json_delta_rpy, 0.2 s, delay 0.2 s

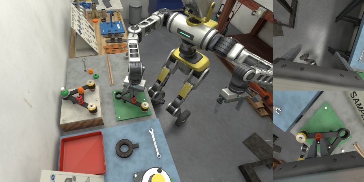R 538 25 129, 0 0 -100, 50 -87 0, 11. L 302 434 208, 13 22 -97, 87 -50 0, 110. Base. Camera 915 416 836, -45 -45 -78, -73 68 3

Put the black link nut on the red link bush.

{"right": {"rotation": {"roll": 0.0, "pitch": 0.0, "yaw": -20.3}, "grip": 0.00}}
